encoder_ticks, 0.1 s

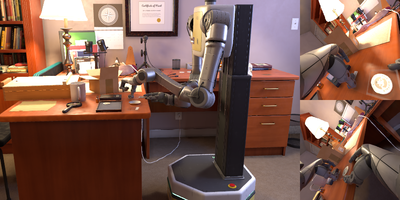R joints -4 3 -66 100 89 95 -3, 415 -10 767, 99 11 1, 11 -99 -7, 32, tips 13 17 134, 18 83 136, 7 48 68, -11 46 60. L joints 8 14 -39 114 18 -48 0, 538 -20 783, 29 -32 -90, -61 67 -43, 27, tips 15 -21 122, 17 -81 123, 7 -47 80, -11 -44 71. Torso joints 713. Camera 516 1695 1186, -7 -97 -25, -100 7 0
1999,2079,1303,3191,3061,3129,2019,32,13,17,134,18,83,136,7,48,68,-11,46,60,2145,2212,1603,3351,2252,1498,2042,27,15,-21,122,17,-81,123,7,-47,80,-11,-44,71,713

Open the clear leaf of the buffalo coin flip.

1999,2079,1303,3181,3062,3130,2017,17,14,37,131,19,64,132,7,48,68,-11,46,60,2144,2211,1602,3343,2252,1505,2040,27,15,-21,123,16,-81,123,7,-47,80,-11,-44,71,713
